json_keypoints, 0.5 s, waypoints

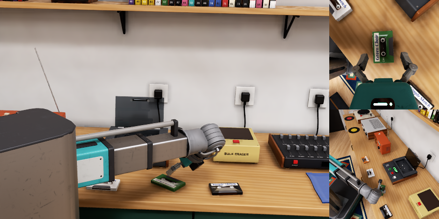R 16 -631 60, 66 10 -75, 14 -99 0, 70. Camera -867 256 663, 69 -65 -30, -68 -73 2
{"arm": {"points": [-63.0, -642.8, 149.6, 9.2, -586.5, 59.9, 22.2, -675.4, 59.6]}}

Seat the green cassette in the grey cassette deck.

{"arm": {"points": [-64.7, -643.1, 116.1, 9.0, -586.7, 27.8, 22.0, -675.6, 27.6]}}
